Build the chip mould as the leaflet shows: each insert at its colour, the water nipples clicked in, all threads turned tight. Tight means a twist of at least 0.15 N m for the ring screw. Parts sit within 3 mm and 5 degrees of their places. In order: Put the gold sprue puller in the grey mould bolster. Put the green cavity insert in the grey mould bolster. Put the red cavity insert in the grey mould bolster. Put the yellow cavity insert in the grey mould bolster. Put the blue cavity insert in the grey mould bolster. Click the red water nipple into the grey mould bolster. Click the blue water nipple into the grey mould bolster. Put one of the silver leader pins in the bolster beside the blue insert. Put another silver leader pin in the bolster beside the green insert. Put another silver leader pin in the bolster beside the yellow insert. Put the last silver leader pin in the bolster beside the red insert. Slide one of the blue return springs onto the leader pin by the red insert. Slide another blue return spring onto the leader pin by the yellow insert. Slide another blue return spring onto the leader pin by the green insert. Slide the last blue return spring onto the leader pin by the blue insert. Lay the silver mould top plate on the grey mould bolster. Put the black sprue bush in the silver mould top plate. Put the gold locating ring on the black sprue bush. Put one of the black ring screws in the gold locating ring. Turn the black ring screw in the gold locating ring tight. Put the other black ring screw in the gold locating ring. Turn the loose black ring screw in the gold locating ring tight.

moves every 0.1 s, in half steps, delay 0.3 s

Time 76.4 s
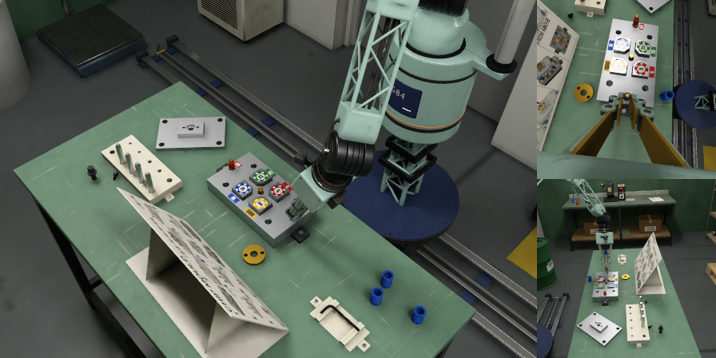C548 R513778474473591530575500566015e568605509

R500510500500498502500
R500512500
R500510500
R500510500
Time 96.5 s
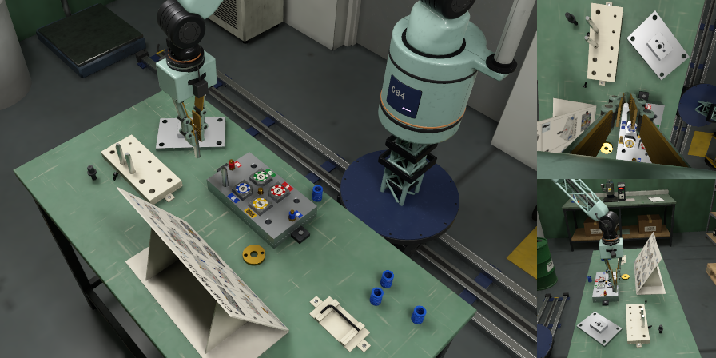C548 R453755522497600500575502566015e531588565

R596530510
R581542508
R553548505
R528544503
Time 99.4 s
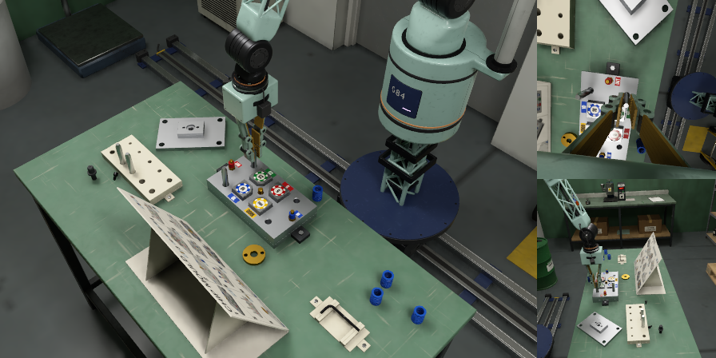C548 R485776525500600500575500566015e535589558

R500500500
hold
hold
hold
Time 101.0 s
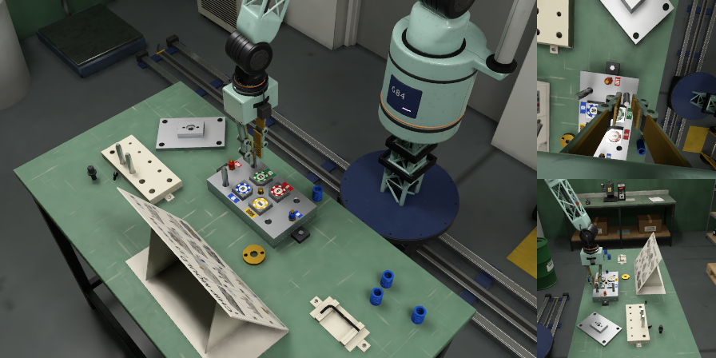C548 R485776525500600500575500566026e534590558

R490442499500500500508
R464440500
R434450503
R408468501
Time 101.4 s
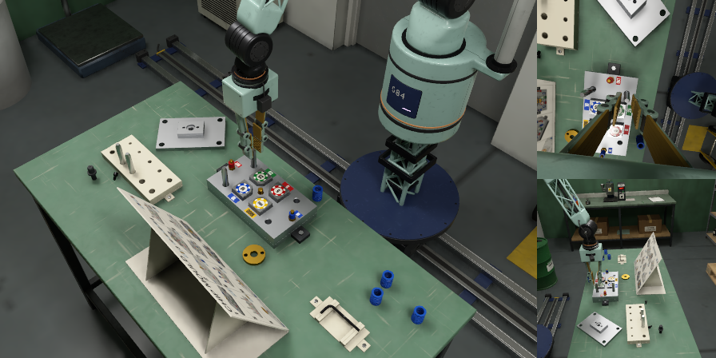C548 R485767525499600500575501566027e539584561

R398482503
R392494501
R392500503
R392500503500500502500
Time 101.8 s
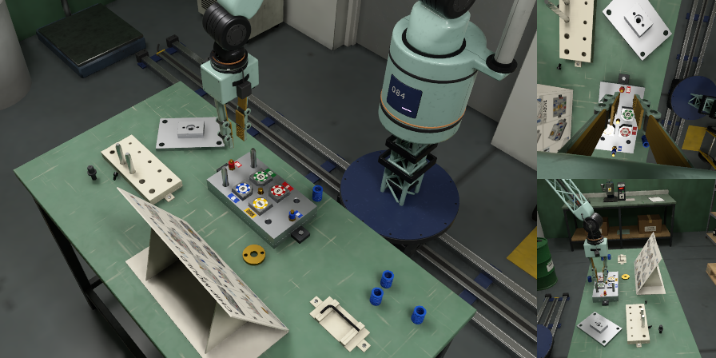C548 R468759525500600500575500566034e535586565

R392502503
R392502501
R392504501
R390504501
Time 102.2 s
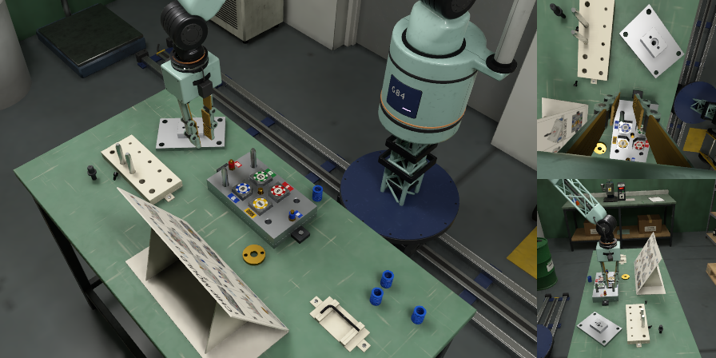C548 R446758525502600500575498566034e523596566

R392504503
R392506503498498504500
R394510503
R400518502
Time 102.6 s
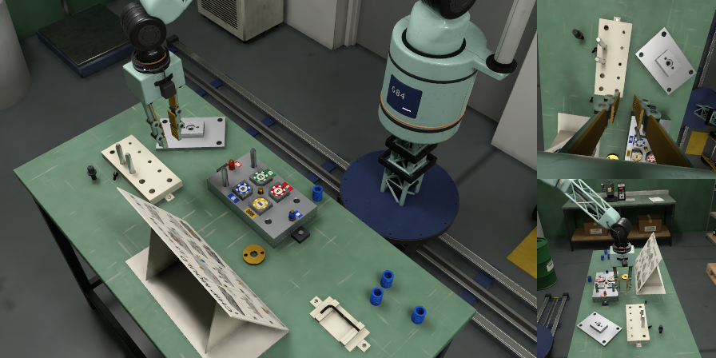C548 R423758525502600501575498566034e510608566

R412524503
R436528501
R460526500
R480522500
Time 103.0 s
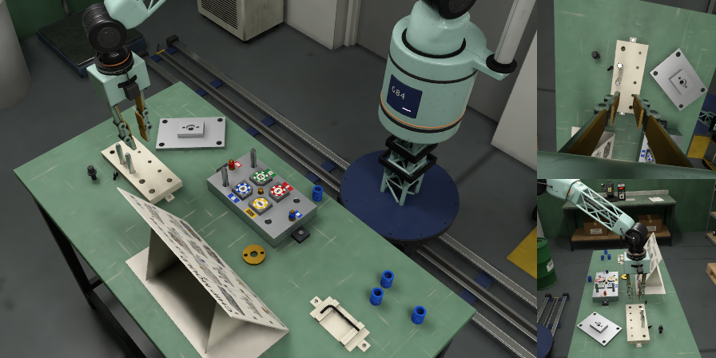C548 R403761525503600500574498567034e498624566

R490516501
R496510500
R498504500
R500502500
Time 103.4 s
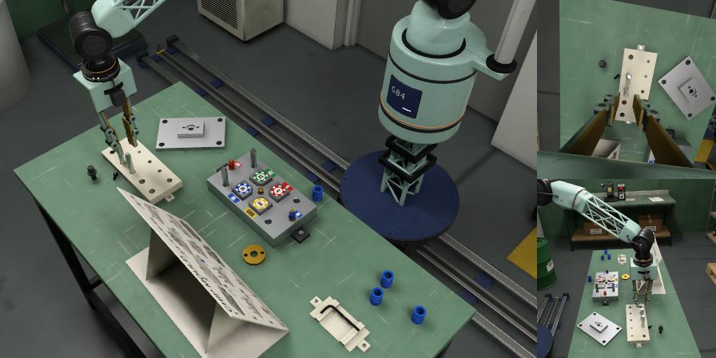C548 R397766525501600500574499567034e495630566

hold
R500500500
hold
R500506500500500500497
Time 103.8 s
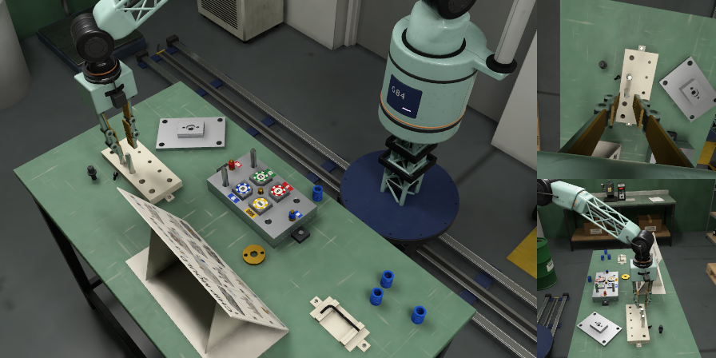C548 R397766525500600500574500567034e495630566

R498518502
R496532504500502500500
R498542504
R500546502
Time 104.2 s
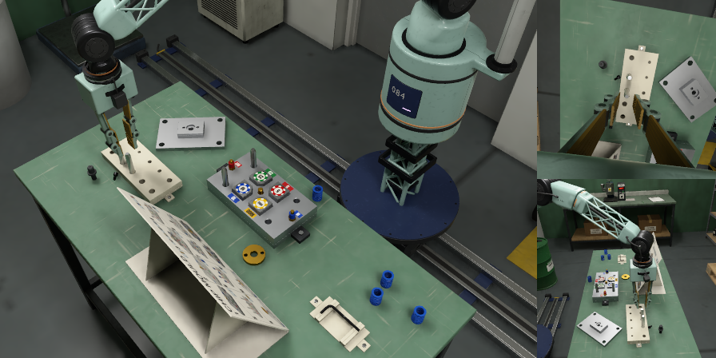C548 R397768525500600500574500567033e495630566

R500542500
R500532500
R500518500
R500512500
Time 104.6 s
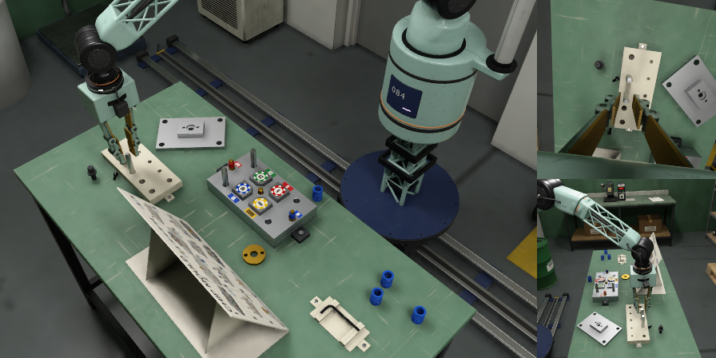C548 R397777526501600500575499566031e492635565

R500508500
R502504500
R500502500500500502469
R500502500
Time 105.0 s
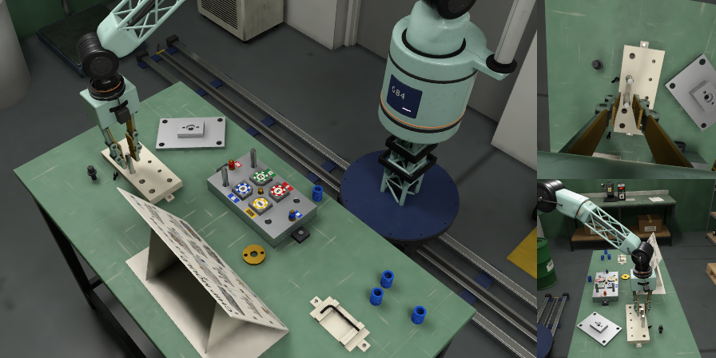C548 R397780526500600500575500566031e491637565

R500500500500500500500
hold
hold
hold
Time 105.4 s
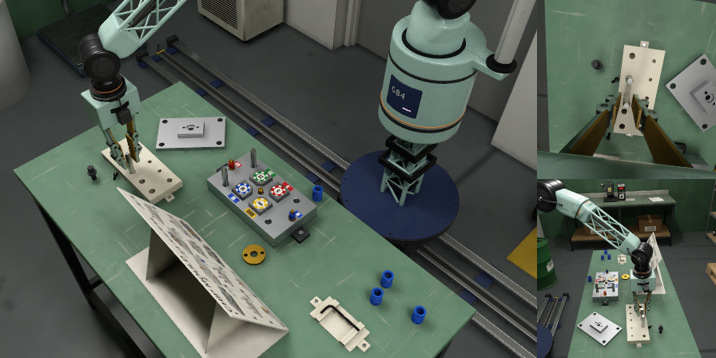C548 R397780526500600500575500566015e492636565

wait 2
R500490500
R500478500
R500464500
R504454498
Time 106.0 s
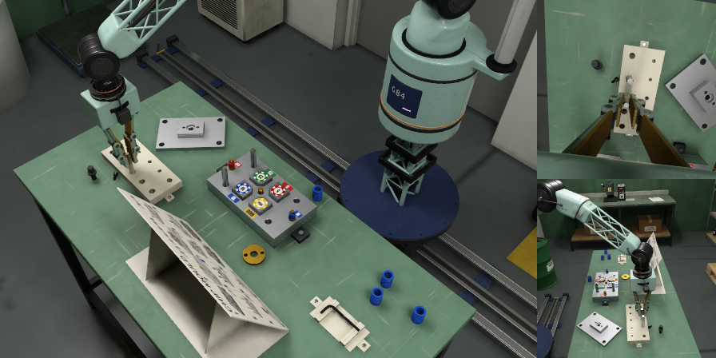C548 R397780526500600500575500566015e492636565

R527446485
R555444470
R580456458
R597472450
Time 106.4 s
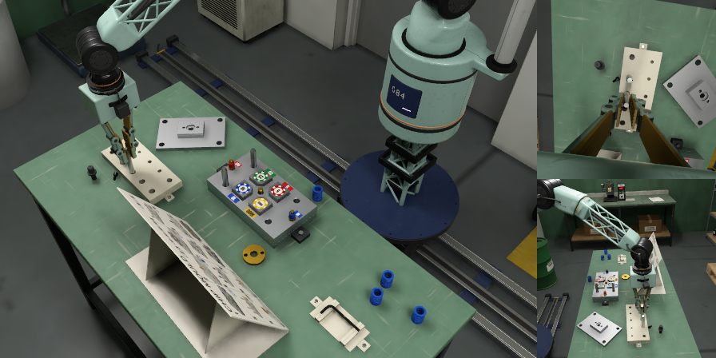C548 R397772526500600500575501566015e495630566

R603486445
R603490445
R601492445
R601494445
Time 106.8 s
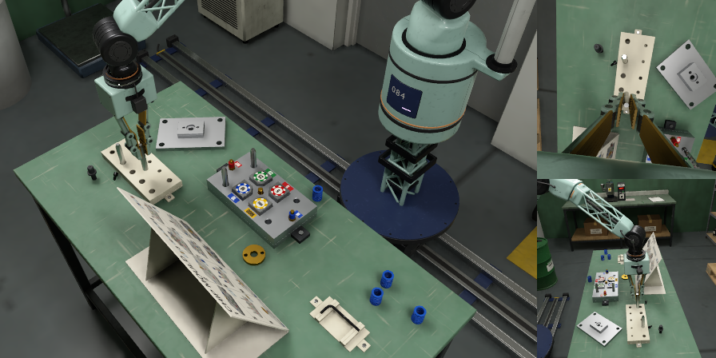C548 R415765517498600500575502566015e508615560

R603494445
R603494445
R603494445
R601494445
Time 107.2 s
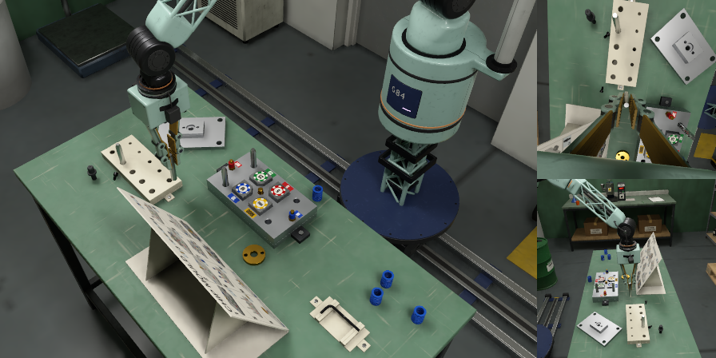C548 R436763505498600500575502566015e519606553

R601494445
R603494445
R603496445
R601498445
